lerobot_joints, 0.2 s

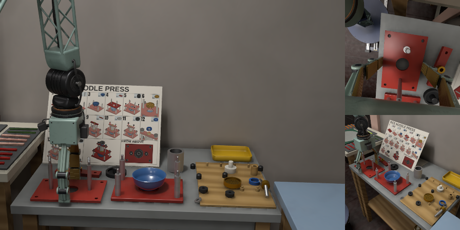R joints -36 32 141 1 6 59, 423 282 778, 0 0 -100, 41 91 0, 139. Torso joints 26. Camera 194 -965 1406, 40 87 -30, 91 -41 3
{"j1.pos": -35.6, "j2.pos": 32.3, "j3.pos": 141.3, "j4.pos": 0.6, "j5.pos": 6.3, "j6.pos": 58.8, "grip.pos": 79, "t1.pos": 26.2}

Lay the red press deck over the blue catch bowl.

{"j1.pos": -35.4, "j2.pos": 28.1, "j3.pos": 140.6, "j4.pos": 0.3, "j5.pos": 11.1, "j6.pos": 59.0, "grip.pos": 73, "t1.pos": 26.6}
